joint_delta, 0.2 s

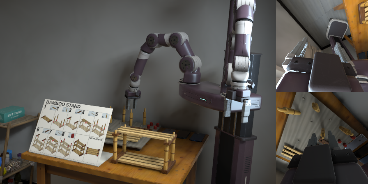R joints 62 33 49 75 -25 13 51, 238 -576 155, 0 -21 -98, -100 -1 0, 40. L joints 51 2 11 145 0 21 -51, 193 353 333, 1 1 -100, 1 -100 -1, 94. Torso joints 845. Base. Camera 1201 1410 695, -44 -87 -19, -89 44 5

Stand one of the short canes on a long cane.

R500534529453465484536500 B500500500
